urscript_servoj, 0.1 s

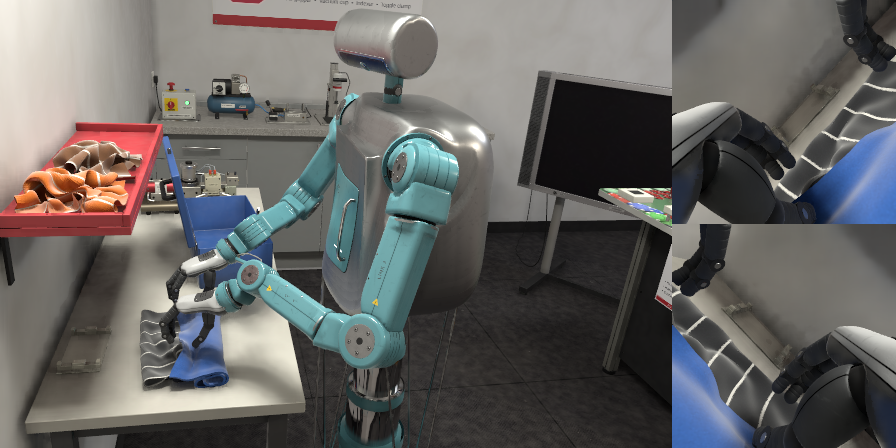R joints 23 27 -58 108 -13 -63 60, 456 -84 67, 29 5 -96, 95 14 29, 35, tips 15 22 124, 21 72 126, 4 72 125. L joints 18 22 -51 106 -12 -60 50, 459 71 67, 28 -6 -96, -94 19 -29, 35, tips 15 -22 124, 21 -72 125, 4 -72 125. Torso joints 440. Base. Camera 405 1156 768, -21 -90 -37, -98 20 6
servoj([0.3996, 0.4686, -1.0067, 1.8787, -0.2262, -1.0934, 1.0462]) # right
rq_move(161) # right
set_thumb([0.015, 0.022, 0.124]) # right
set_index([0.021, 0.072, 0.126]) # right
set_middle([0.004, 0.072, 0.125]) # right
servoj([0.3207, 0.3833, -0.8850, 1.8525, -0.2169, -1.0396, 0.8744]) # left
rq_move(161) # left
set_thumb([0.015, -0.022, 0.124]) # left
set_index([0.021, -0.072, 0.125]) # left
set_middle([0.004, -0.072, 0.125]) # left
set_torso([0.440])
set_base([0.000, 0.000, 0.0000])

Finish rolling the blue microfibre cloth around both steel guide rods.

servoj([0.3832, 0.4630, -1.0126, 1.8606, -0.2422, -1.0799, 1.0559]) # right
rq_move(162) # right
set_thumb([0.015, 0.022, 0.125]) # right
servoj([0.3062, 0.3784, -0.8867, 1.8341, -0.2248, -1.0251, 0.8793]) # left
rq_move(162) # left
set_middle([0.004, -0.072, 0.126]) # left
